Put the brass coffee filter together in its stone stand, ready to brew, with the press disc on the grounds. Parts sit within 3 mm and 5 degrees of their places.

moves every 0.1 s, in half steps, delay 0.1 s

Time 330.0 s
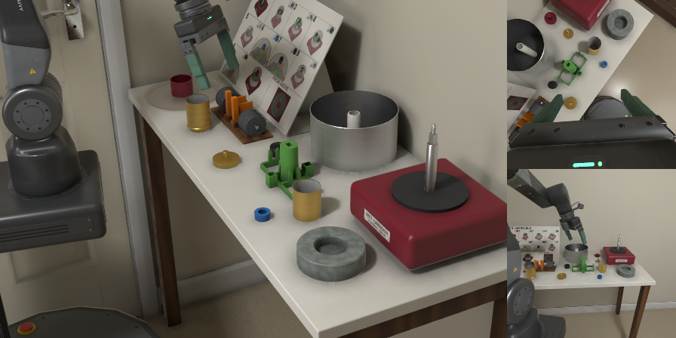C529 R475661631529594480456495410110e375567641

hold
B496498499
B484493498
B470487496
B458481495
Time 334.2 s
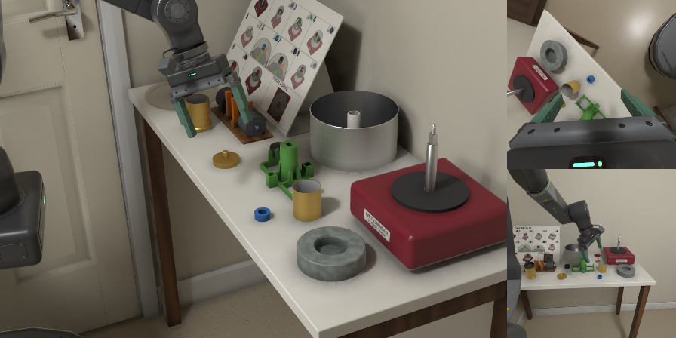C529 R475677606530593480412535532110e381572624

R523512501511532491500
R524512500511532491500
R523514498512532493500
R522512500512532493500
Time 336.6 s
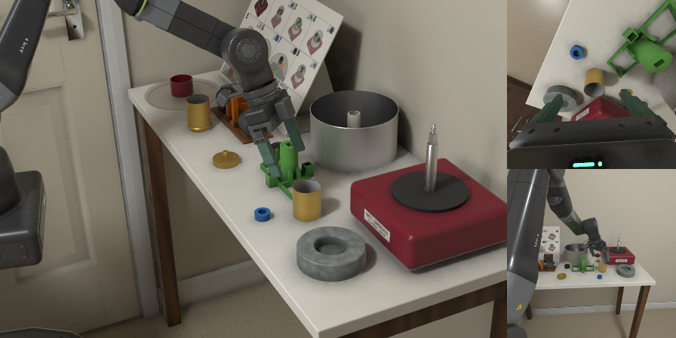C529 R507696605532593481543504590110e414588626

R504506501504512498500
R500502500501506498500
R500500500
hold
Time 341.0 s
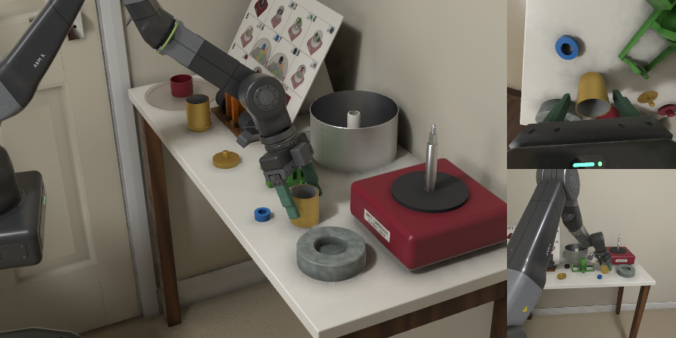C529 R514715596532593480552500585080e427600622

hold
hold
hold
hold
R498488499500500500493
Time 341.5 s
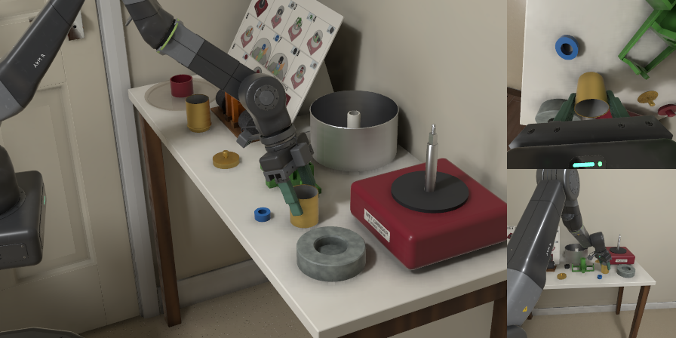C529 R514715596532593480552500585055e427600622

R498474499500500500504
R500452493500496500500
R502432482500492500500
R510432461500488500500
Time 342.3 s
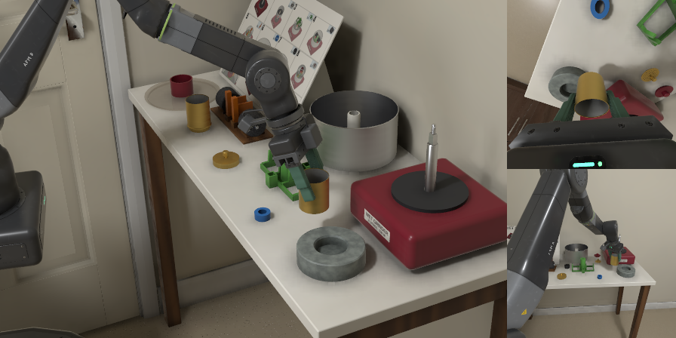C529 R519698580535593486540500592055e423596614

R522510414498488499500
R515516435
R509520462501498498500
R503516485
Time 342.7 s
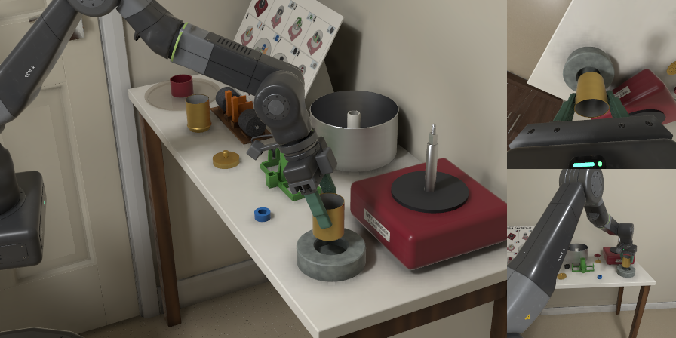C529 R524702562536593489533499595055e428603603

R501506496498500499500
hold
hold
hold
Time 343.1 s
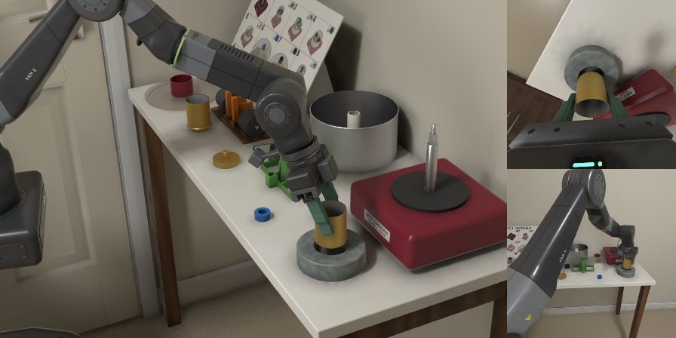C529 R524703562536592488533500595055e429604602

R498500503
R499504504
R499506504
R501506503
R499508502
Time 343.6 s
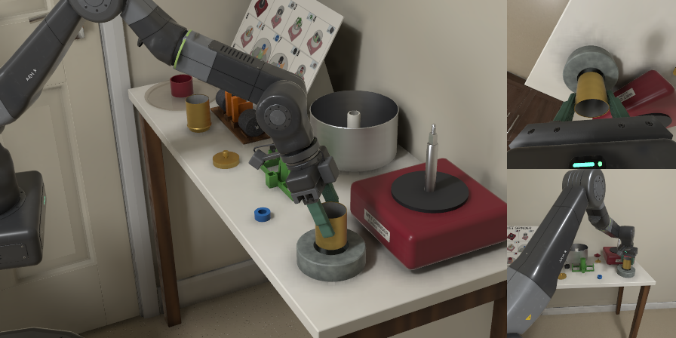C529 R524705562536592488533500595055e429604603

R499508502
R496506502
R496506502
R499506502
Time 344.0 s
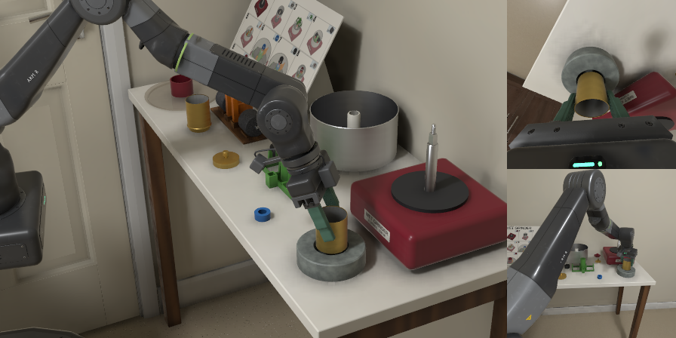C529 R524707562536592488533500595055e430605602

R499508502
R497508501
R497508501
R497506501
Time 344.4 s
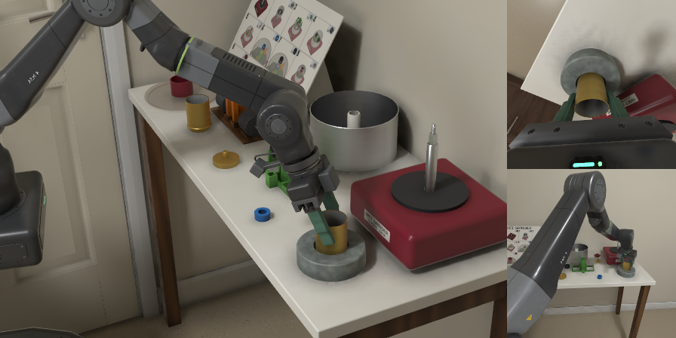C529 R525709562536592488533500595055e431607602

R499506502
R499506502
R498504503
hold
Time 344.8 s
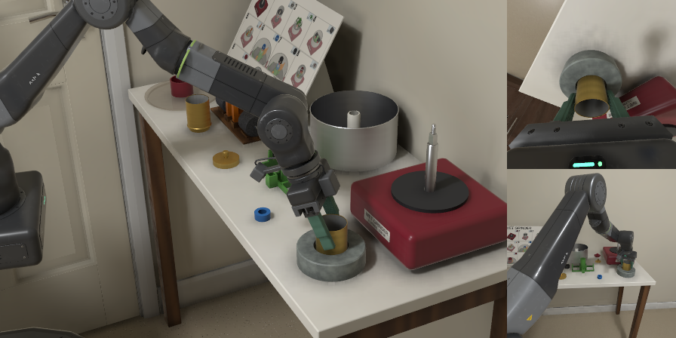C529 R525711562536592488533500595055e432607602

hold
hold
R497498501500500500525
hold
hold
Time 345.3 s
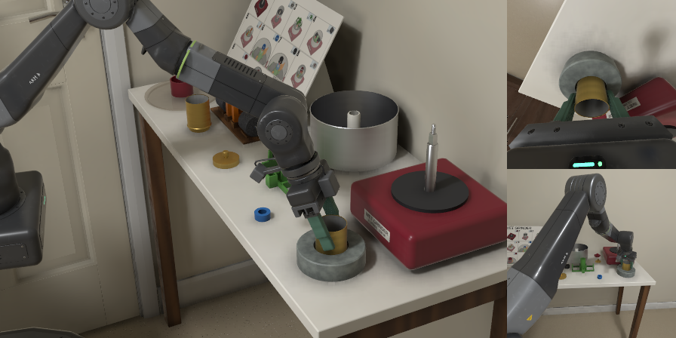C529 R524711562536592488533500595056e432607602

hold
hold
hold
R497492501
R493478503
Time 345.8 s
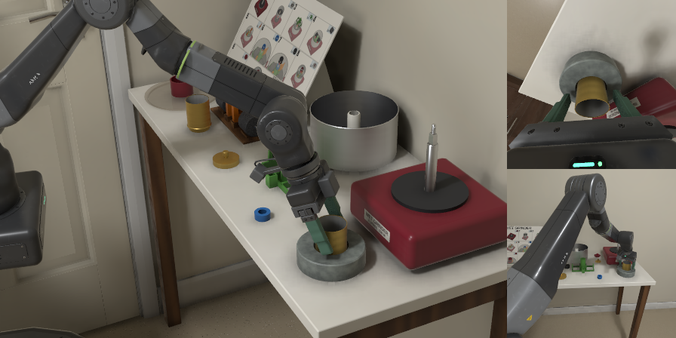C529 R524711562536592488533500595080e432607602

R487458508500498500500
R479436520
R471426536500496500500
R461432558500494500500
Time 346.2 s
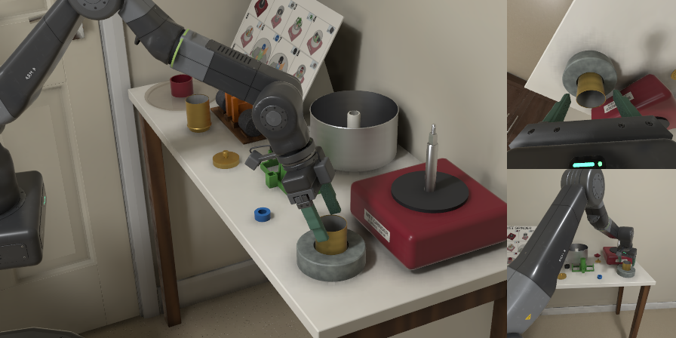C529 R521701565537592488531499595080e425599605

R454448575500492500500
R452466586500488500500
R450480592499486502500
R450490592499486502500
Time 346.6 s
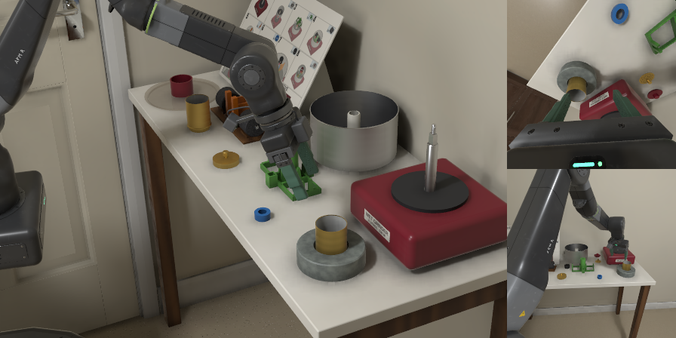C529 R513691579537592491525500597080e416590612

R449496594502486501500
R449500594502486501500
R451500595500484500500
R451500595500484500500
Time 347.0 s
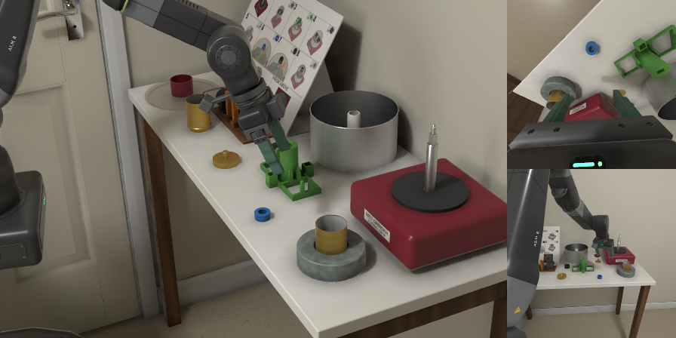C529 R502690600537593494515500599080e406583620

R449500594502484501500
R450502592501482503500
R452502593500482500500
R451502595500482500500
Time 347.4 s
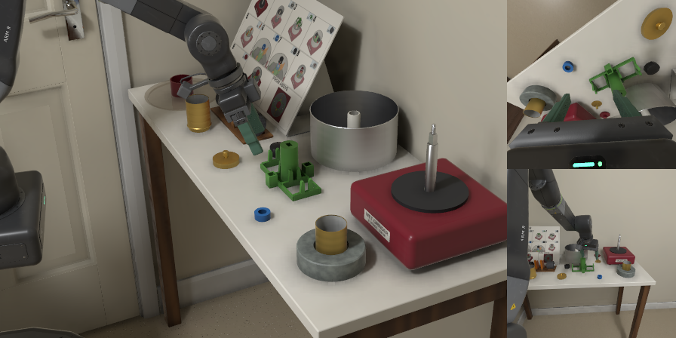C529 R490691623537593500500500600080e396578629

R449500594502482501500
R449500594502482501500
R450500592500482500500
R450502592500484500500
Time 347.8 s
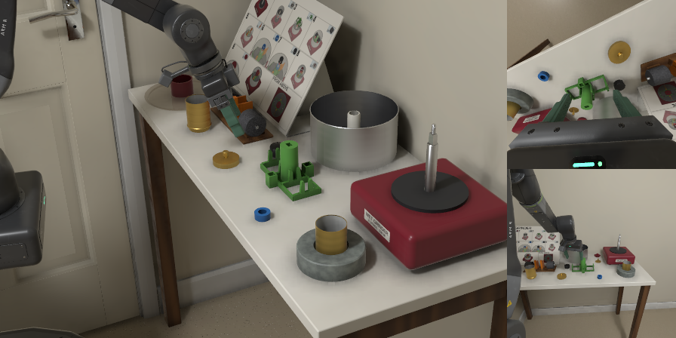C529 R479691644537593505487500599080e388575635

R449502594502484501500
R450500592502484501500
R450502592501484503500
R450502592502486501500
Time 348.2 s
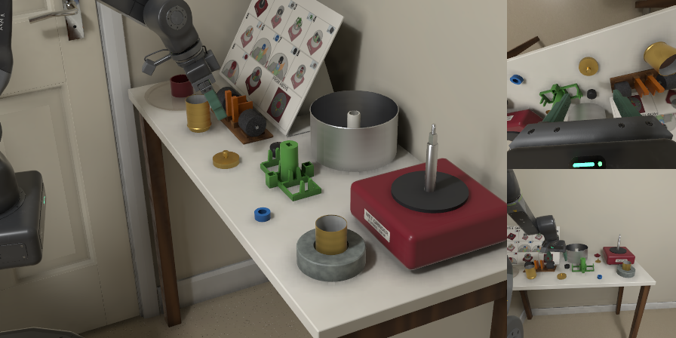C529 R470692663536593508476500597080e384574640

R450502592500486500500
R450502592500488500500
R452504589502490501500
R456506584502490501500
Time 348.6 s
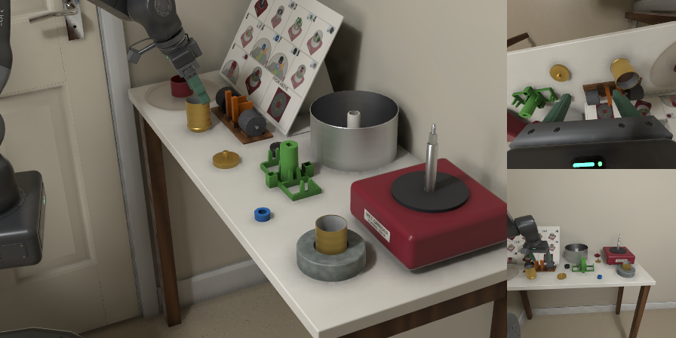C529 R458693686535593512466501594080e378575648

R465508570502492501500
R478510548
R489508527
R496504509
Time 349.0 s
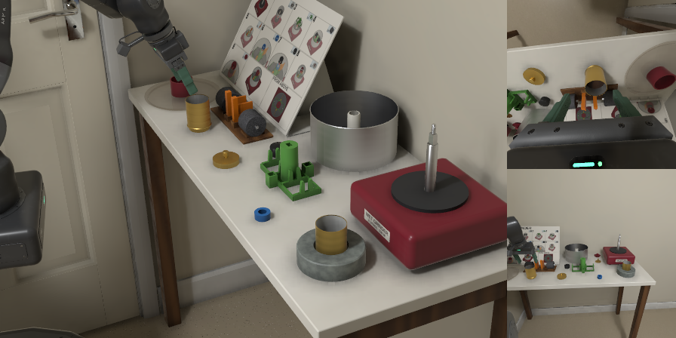C529 R451694699534593514462500592080e378576653

R499500502
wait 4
R499498497
hold
hold
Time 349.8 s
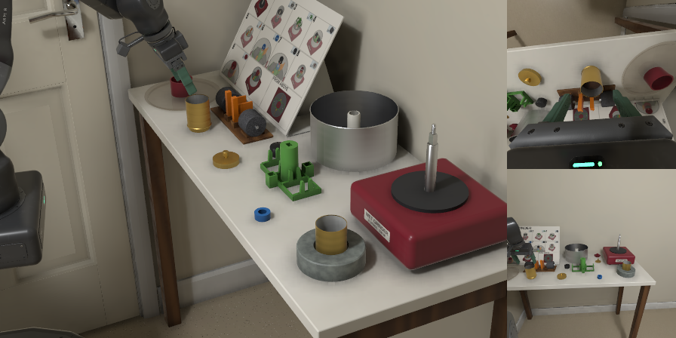C529 R451695700533593514462500592080e378576654

R503510499
R507522500
R514538505
R517550507
R519554508
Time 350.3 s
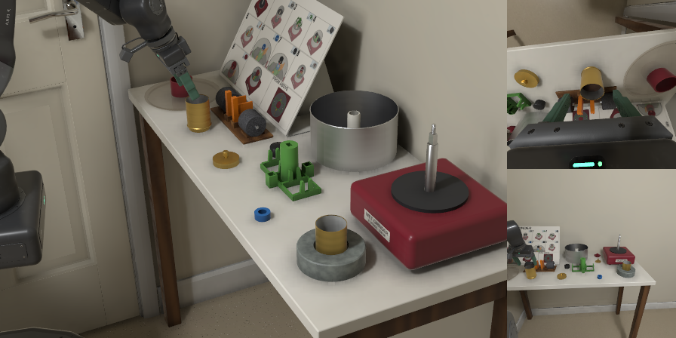C529 R453700701533593514462500592080e382579657

R517550507
R514538505
R509524501
R503510499
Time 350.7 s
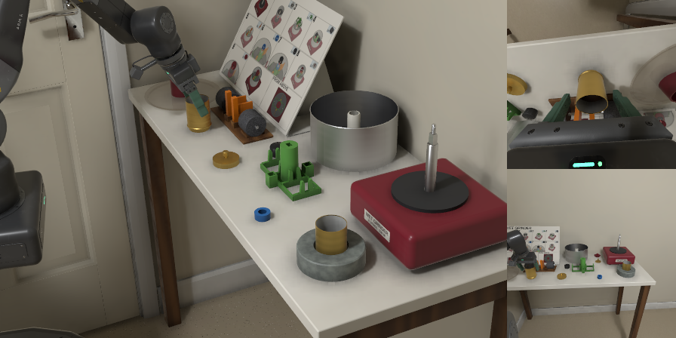C529 R457712703533593514462500592080e390585665

hold
hold
R497498498500500500469
hold
R499498497
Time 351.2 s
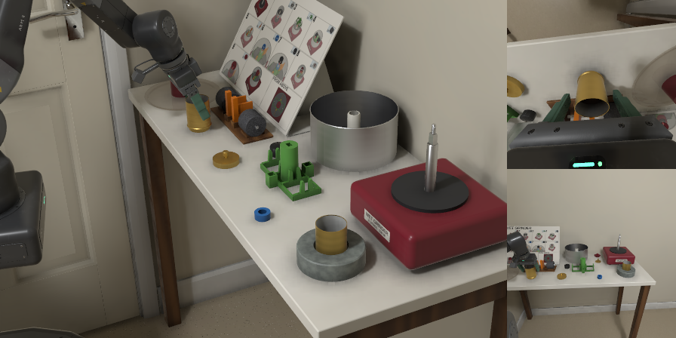C529 R457713703533593514462500592080e390585665

hold
hold
hold
hold
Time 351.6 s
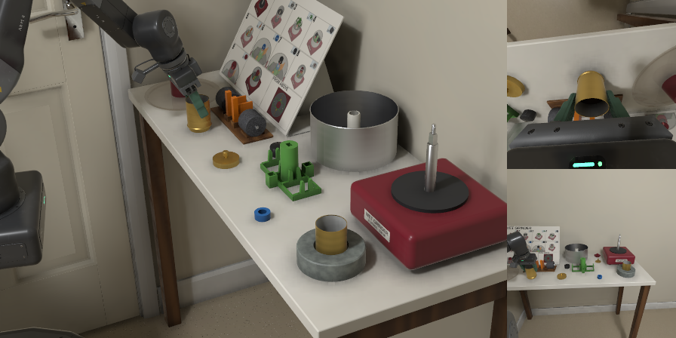C529 R457713703533593514462500592056e390585665

hold
R498498499500500500493
R499486494
R500474486
R501466460500502500500
R503464432500506500500
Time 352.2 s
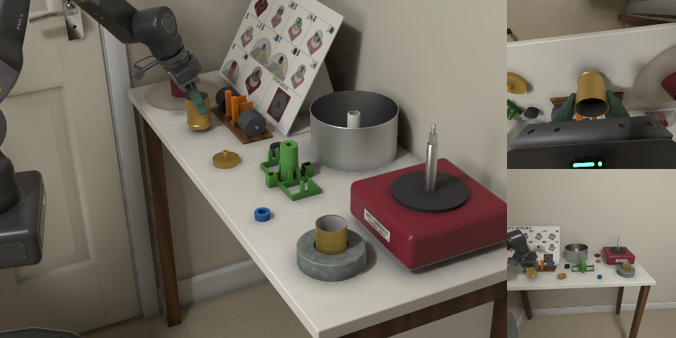C529 R458708699533593513462500593056e388583661

R503462410501508498500
R503464399500510500500
R504466394500512500500
R505468395498514499500
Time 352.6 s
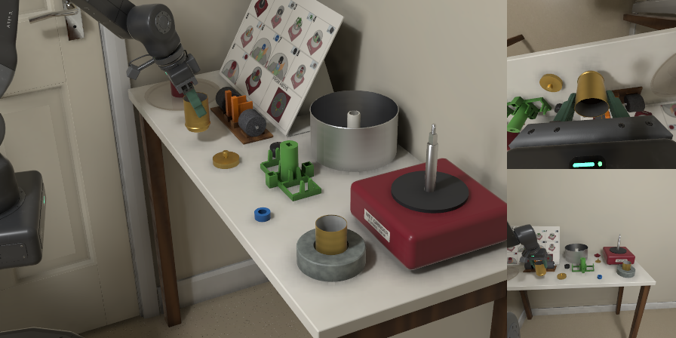C529 R458702681534593512468500595056e385578651

R504468394498514499500
R504470394500514500500
R505470392500516500500
R507470394498516499500
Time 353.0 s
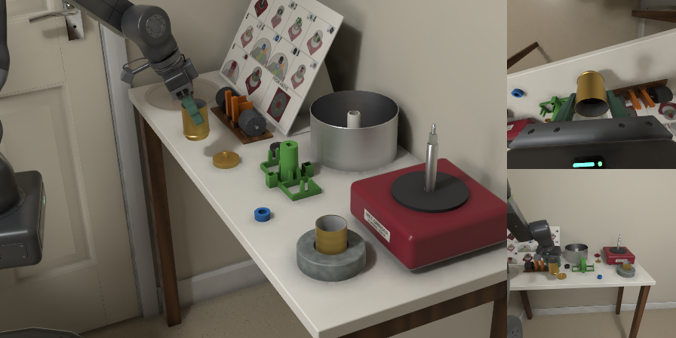C529 R460695657535593509478499598056e379573638

R511470394498516499500
R515472395500518500500
R524474396499518502500
R533478397497518501500
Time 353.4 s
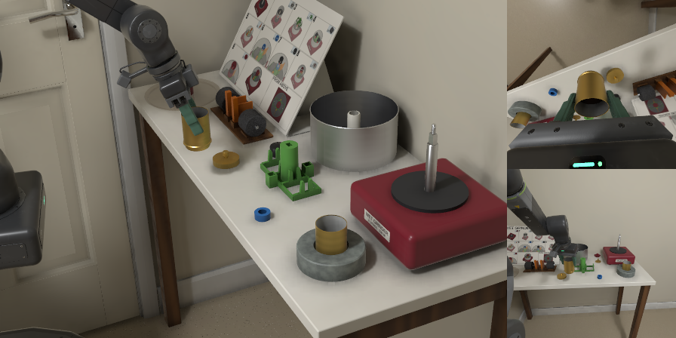C529 R463689631536593503492499600056e375570628

R544482399498518499500
R550484404498518499500
R557486408500518500500
R565488411500516500500
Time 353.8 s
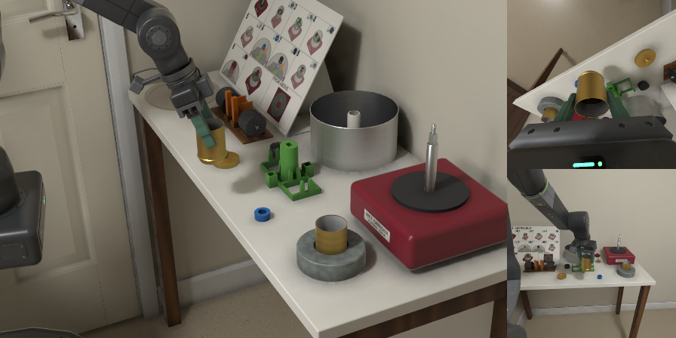C529 R474685610536593498506499600056e382572623

R573492417498516499500
R577496422498516499500
R579496425498516499500
R578496427498514499500
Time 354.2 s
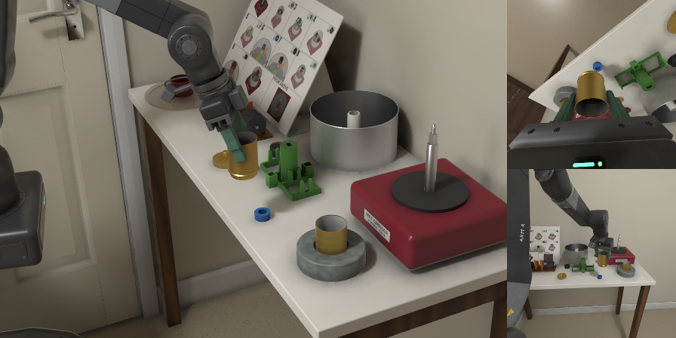C529 R491684592535593494518500598056e396578617

R578498427498514499500
R580498428500514500500
R579498430501512498500
R576502430499510497500
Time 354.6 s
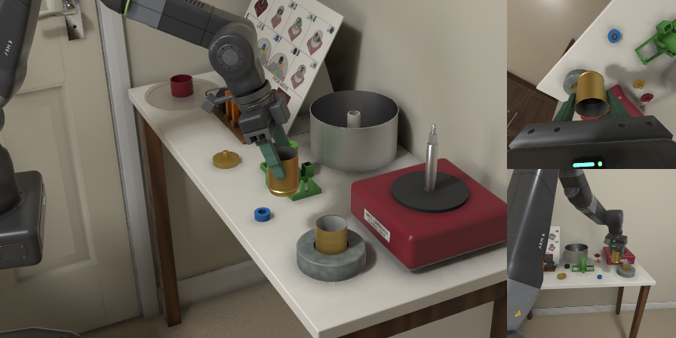C529 R509685576534593491527500596056e411587611

R571506434498508499500
R565510443498506499500
R544514460
R523516480
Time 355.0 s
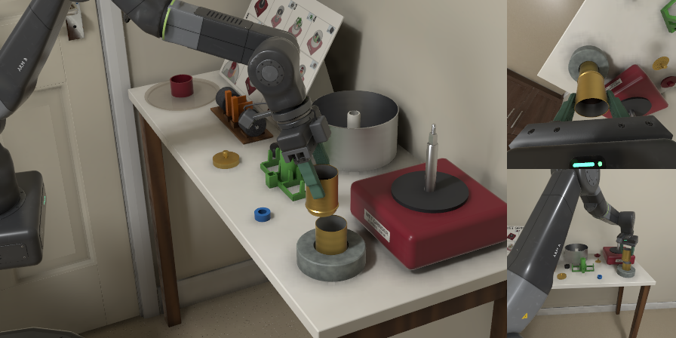C529 R522687564534593489532500595056e422596605

R507508493
hold
hold
hold
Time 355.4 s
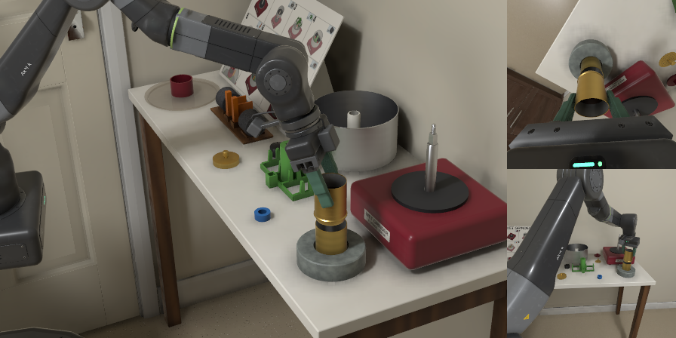C529 R524689562534593488532500595056e425599604

R499498502
R499500502
R499502504
R499504504
R499504502
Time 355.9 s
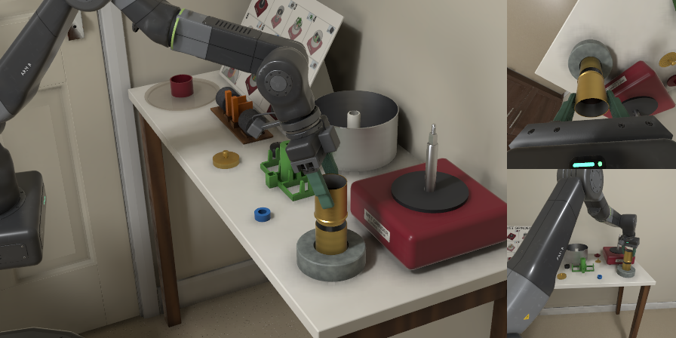C529 R524690562534593488532500595056e425600604

R499506502
R499506502
R498506503
R497506501
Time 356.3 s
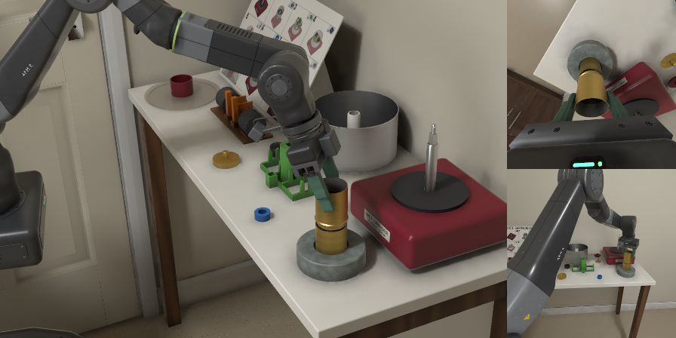C529 R524692562534593488532500595056e426600604

R497506501
R497506501
R499506502
R499506502
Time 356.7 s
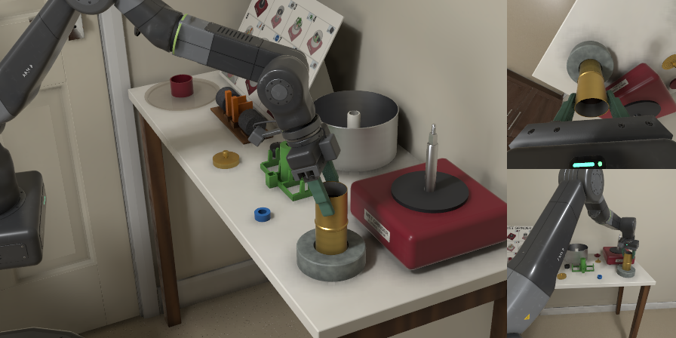C529 R524694562534593488532500595056e426601603

R498504503
R496500502
hold
hold
R499500502500500500516
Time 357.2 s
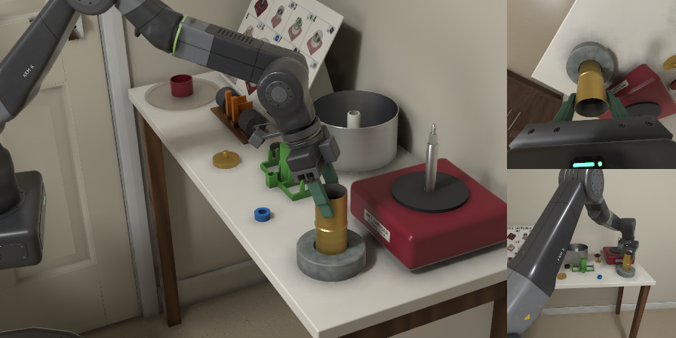C529 R524695562534593489532500595056e427601603

hold
hold
hold
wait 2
R494488501
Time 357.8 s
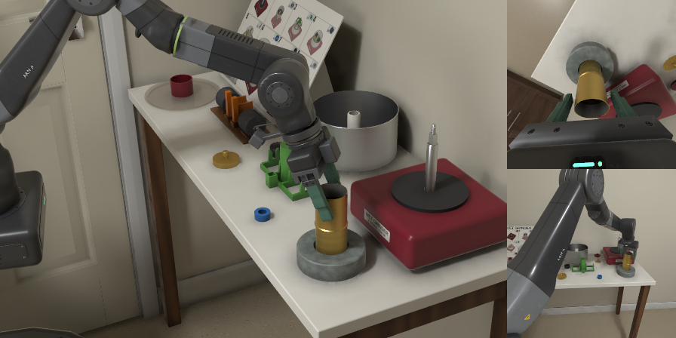C529 R524695562534593489532500595072e427602603

R491472503
R486454514
R479436532
R478434555
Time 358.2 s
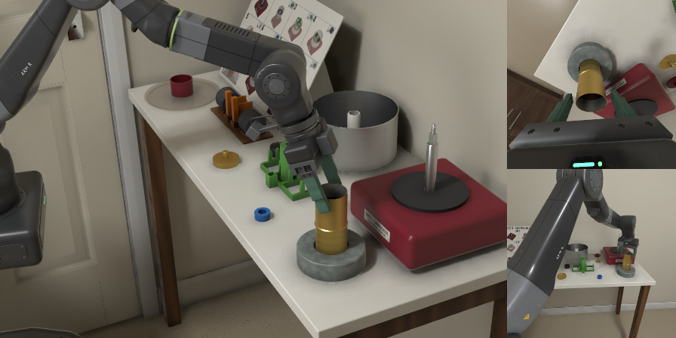C529 R522688564534593489532500595072e422596606

R479448582
R482472599500498500500
R489490606
R503508603500498500500
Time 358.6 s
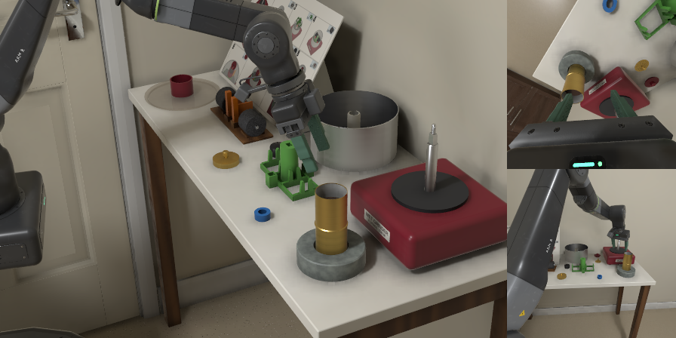C529 R519679580535593489531500595072e416590613

R519522600502496501500
R538534591502496501500
R552544581
R558552571500498500500
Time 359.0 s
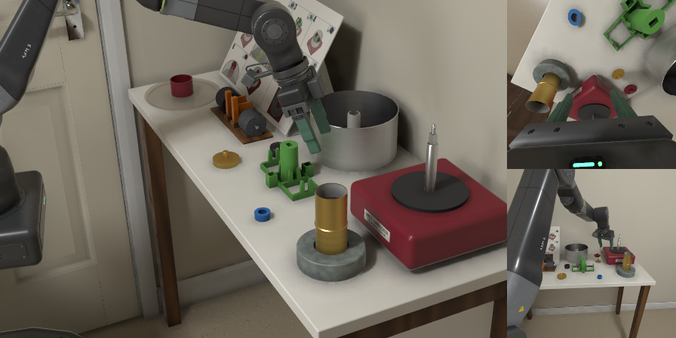C529 R525685604534593490529500596072e422595624

R563556564500496500500
R558560554
R550566544
R535558531501498498500
